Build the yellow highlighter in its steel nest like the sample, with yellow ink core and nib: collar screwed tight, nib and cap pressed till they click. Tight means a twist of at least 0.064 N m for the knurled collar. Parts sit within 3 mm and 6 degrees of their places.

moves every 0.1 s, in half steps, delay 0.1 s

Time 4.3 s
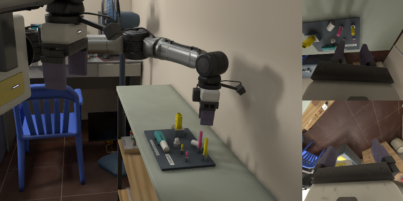C520 R462547411500600500482500402094e412515348 L549603491499600500494500400037e491553549

L507536498
L503516499
L502504501500498500500
hold
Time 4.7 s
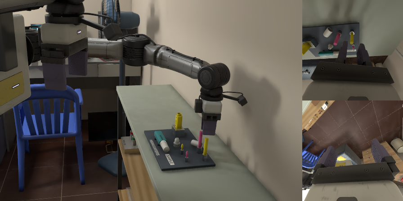C520 R462548411500600500482500402094e412515348 L551610491500600500495500400028e491558546

hold
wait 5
L499500502
hold
hold
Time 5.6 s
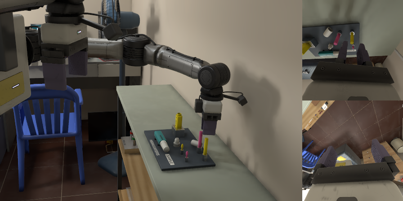C520 R462547411500600500482500402094e412515348 L551610491500600500496500400028e491558546

hold
L497518501
L497534503500502500500
L497538503
L499532502
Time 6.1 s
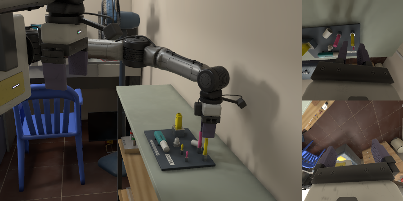C520 R462547411500600500482500402094e412515348 L550614492500600500495500400028e491560547

L500518500
L500506500
hold
L500500500500500500480
hold
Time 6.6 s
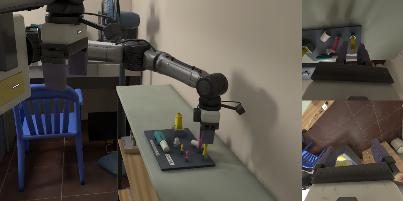C520 R462547411500600500482500402094e412515348 L550618492500600500495500400028e491562547

hold
hold
hold
hold
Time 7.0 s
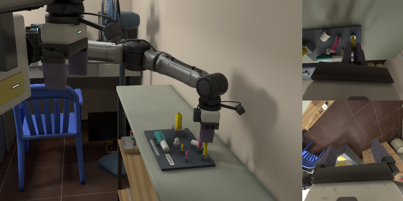C520 R462547411500600500482500402094e412515348 L550618492500600500495500400010e491562547

hold
L500500500500500500497
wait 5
L500476500
L500448500
Re499500502 L500416506e500450513
L495396517e500440521
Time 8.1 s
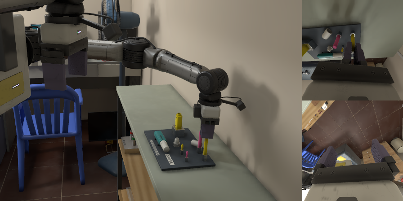C520 R462547411500600500482500402094e412515348 L550613492500600500495500400010e491560547

L486394538e492440546
L476408564e485452573
L464438594e476470604
L454470618e465490625
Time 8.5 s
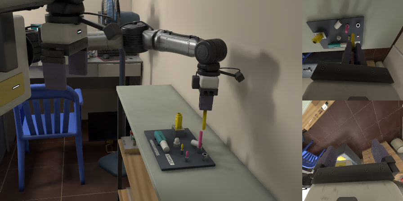C520 R462547411500600500482500402094e411515348 L547591500500600500495500400010e489547558

L451494629e455500629
L452510625e448506620
L458522606
L468528582
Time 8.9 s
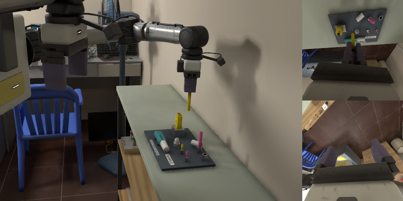C520 R462548411500600500482500402094e411515348 L537587526501600500495500400010e479546584

L481532546
L493530517
L499520504
hold
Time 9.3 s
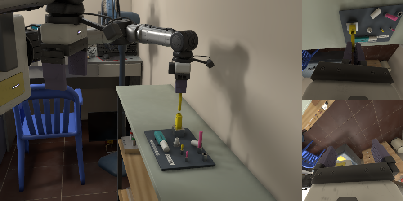C520 R462548411500600500482500402094e411515348 L532593537500600500495500400010e473550594

L500502500500498500500
hold
hold
L500500500
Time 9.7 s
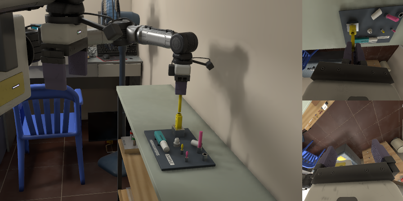C520 R462547411500600500482500402094e412515348 L532594538500600500496500400010e473550595

hold
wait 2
L502506501501500503500
L502512501
L500514500
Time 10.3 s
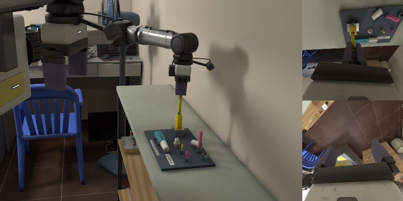C520 R462547411500600500482500402094e412515348 L532595538499600500496500400010e473550594

L500510500
hold
hold
hold
L500522500
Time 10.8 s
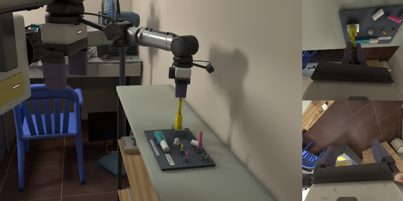C520 R462547411500600500482500402094e412515348 L532597538499600500496500400010e474551594

L500544500
L500560500
L500562500e504522495
L500552500e503514497
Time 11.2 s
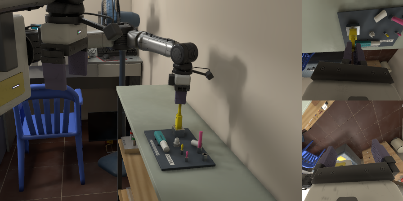C520 R462547411500600500482500402094e412515348 L532605538499600500496500400010e474555594

L500536500
L500518500
L500506500
hold
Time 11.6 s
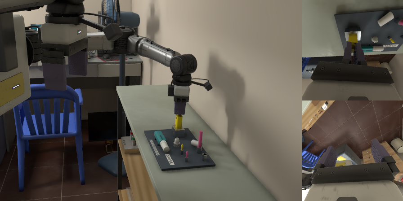C520 R462547411500600500482500402094e412515348 L532614538499600500496500400010e474557594

hold
hold
L500500500500500500510
hold
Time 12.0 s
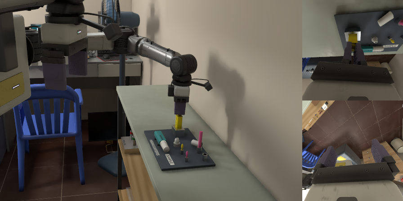C520 R462547411500600500482500402094e412515348 L532614538499600500496500400010e474558594

hold
hold
hold
hold
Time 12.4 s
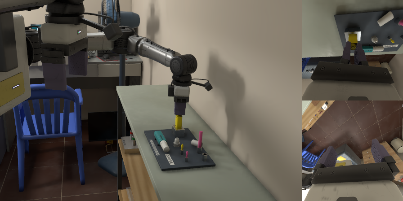C520 R462547411500600500482500402094e412515348 L532614538499600500496500400018e474558594

hold
hold
hold
L499482496
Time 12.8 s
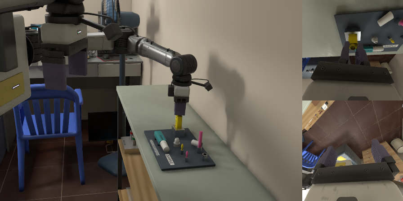C520 R462547411500600500482500402094e412515348 L532614538499600500496500400020e474558594

L497468489500500500514
L495476463
L493496437
L490526417
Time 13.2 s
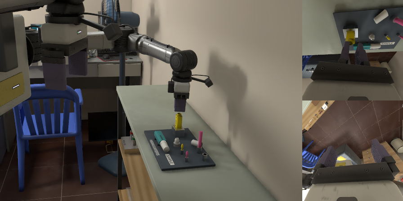C520 R462548411500600500482500402094e412515348 L532609534499600500496500400020e475556592

L489554415499500497500
L489568436e522526457
L493566462
L498548485
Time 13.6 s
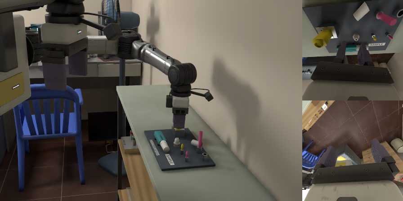C520 R462547411500600500482500402094e411515348 L530619517500600500495500400034e481560582

L499530496
L500514500
hold
hold
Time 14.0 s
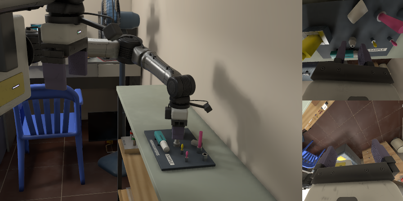C520 R462547411500600500482500402094e411515348 L529627515500600500496500400034e482564580

hold
L500500500
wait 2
L500518500
L500536500
L500542500
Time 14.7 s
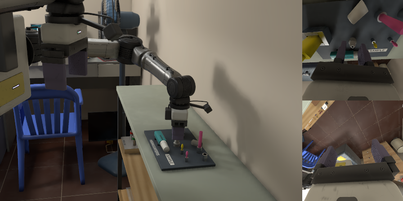C520 R462547411500600500482500402094e411515348 L530628515500600500496500400034e482565579

L501534498
L500520500
hold
hold
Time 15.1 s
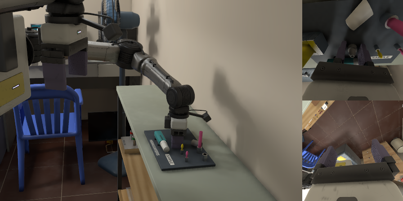C520 R462547411500600500482500402094e411515348 L530635515500600500495500400034e482569578

L500500500500500500484
hold
hold
hold
hold
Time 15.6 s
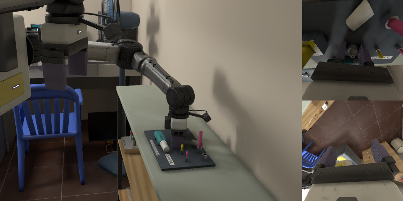C520 R462547411500600500482500402094e411515348 L530635515500600500496500400032e482569578

hold
hold
L500500500500500500493
L500500500500500500504
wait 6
L499478502500498500500
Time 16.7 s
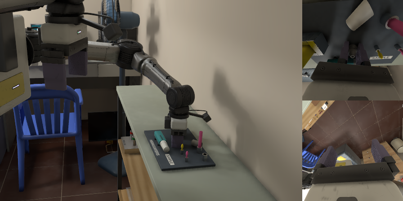C520 R462547411500600500482500402094e411515348 L530635515500600500496500400022e482569578

L501454504500490500500
L503430516500466500500e497464516
L504420526502440501500e493458523
L506428533502424501500e490460526
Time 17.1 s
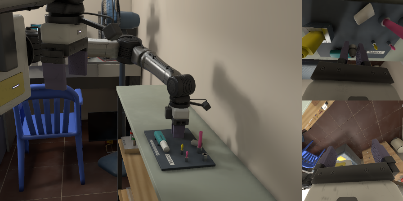C520 R462547411500600500482500402094e411515348 L530624517501600500514500401022e481564581

L504444535499416502500
L503456537499414502500
L505462537500414500500
L508466536500414500500
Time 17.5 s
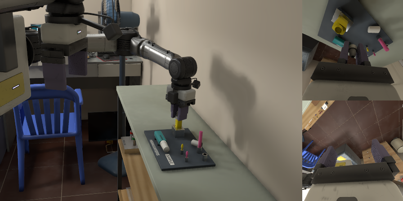C520 R462547411500600500482500402094e411515348 L531612525500600500570500429022e479558586

L506468535500414500500e487482521
L503474537500414500500e487484521
L506482535500416500500e488490519
L505504531502428501500e489498515
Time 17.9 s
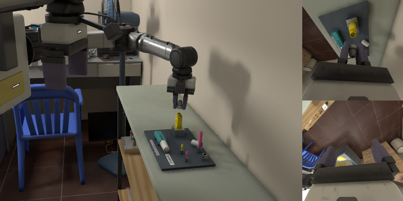C520 R462548411500600500482500402094e411514348 L532606533500600500599500487022e476555592

L503524524502444501500
L500532513500468500500
L501528504
L502518501501498498500
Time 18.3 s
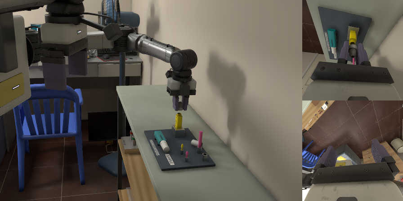C520 R462547411500600500482500402094e411515348 L532610537500600500598500521022e474556594

hold
hold
L498500499
hold
hold
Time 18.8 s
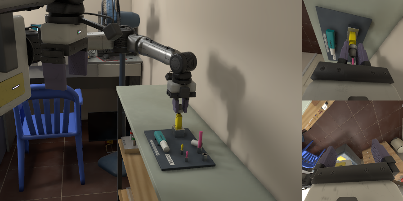C520 R462547411500600500482500402094e411515348 L532612537500600500598500522022e474557594

hold
L500506500
L498512499
L498512499
L500510500
